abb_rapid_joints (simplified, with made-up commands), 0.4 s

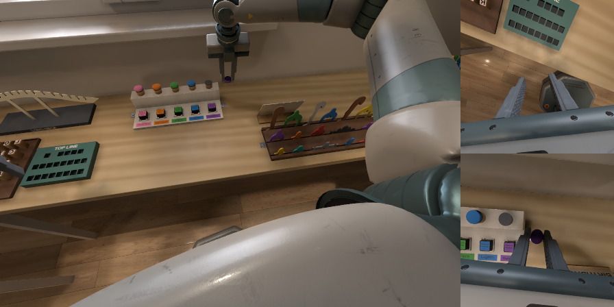R joints 99 39 -99 100 -101 81 -103, 694 -232 127, 28 -9 -96, -27 -96 1, 27. L joints 125 73 -114 126 -77 91 -110, 445 398 186, 0 0 -100, 32 -95 0, 50. Torso joints 598. Base. Camera 119 -23 548, 49 -19 -85, -35 -94 0
T_ROB_R: MoveAbsJ [98.8,38.9,-99.5,99.5,-101.1,81.4,-102.6], v10, fine, tool0;
T_ROB_R: g_MoveTo 26.9;
T_ROB_L: MoveAbsJ [124.7,72.7,-114.3,126.1,-77.1,91.4,-110.1], v10, fine, tool0;
T_ROB_L: g_MoveTo 49.7;
Set_torso [597.6];
Set_base [0.0,0.0,0.0];

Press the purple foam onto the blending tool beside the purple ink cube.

T_ROB_R: MoveAbsJ [96.7,29.1,-98.5,89.0,-101.2,79.4,-107.0], v200, fine, tool0;
T_ROB_R: g_MoveTo 25.9;
T_ROB_L: MoveAbsJ [124.7,72.8,-114.3,126.2,-77.1,91.4,-110.0], v10, fine, tool0;
